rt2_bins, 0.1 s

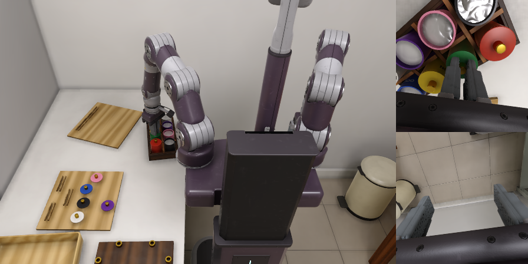R 307 -276 112, 0 0 -100, 0 100 0, 94. L 372 365 86, 0 0 -100, -81 59 0, 12. Base. Camera -732 190 1072, 74 -1 -67, -1 -100 1

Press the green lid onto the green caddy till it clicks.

0 129 128 128 128 128 128 0 128 128 133 128 128 128 255 128 128 128
